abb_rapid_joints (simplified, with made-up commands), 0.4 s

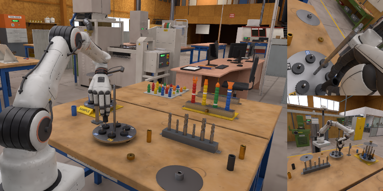R joints -10 44 68 -60 135 116, 600 33 123, -3 -2 -100, -91 -42 4, 17, tips 22 46 177, 34 85 178, 9 85 178, -15 61 79, -31 59 72. Torso joints 496. Base. Camera -402 -498 539, 91 30 -28, 32 -95 3
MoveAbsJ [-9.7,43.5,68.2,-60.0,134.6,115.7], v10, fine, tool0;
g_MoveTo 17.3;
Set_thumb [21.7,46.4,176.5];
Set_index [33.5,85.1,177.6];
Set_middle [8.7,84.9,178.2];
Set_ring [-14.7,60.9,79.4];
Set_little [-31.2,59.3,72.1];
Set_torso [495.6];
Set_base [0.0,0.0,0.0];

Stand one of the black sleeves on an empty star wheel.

MoveAbsJ [-9.6,43.9,67.7,-59.9,134.4,115.7], v10, fine, tool0;
g_MoveTo 2.5;
Set_thumb [22.9,64.2,171.4];
Set_index [32.5,77.6,175.7];
Set_middle [8.3,75.1,174.3];
Set_ring [-15.1,61.4,79.0];
Set_little [-30.5,59.2,72.1];
